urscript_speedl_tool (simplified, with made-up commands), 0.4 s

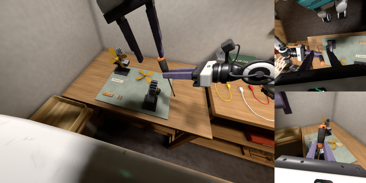R 137 303 328, -73 48 49, 63 18 75, 27. L 39 171 268, 41 91 -11, -88 42 23, 57. Base. Head 15 53. Camera 555, 0 80 60, 100 0 0

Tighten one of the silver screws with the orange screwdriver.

right: speedl(in_tool([0.020, -0.128, -0.024, 0.48, 0.33, -0.46]), a=5)
right: rq_move(221)
left: speedl(in_tool([0.001, -0.001, 0.002, 0.00, -0.01, 0.01]), a=5)
left: rq_move(142)
set_base([0.000, 0.000, 0.000])
set_head([0.00, 0.00])
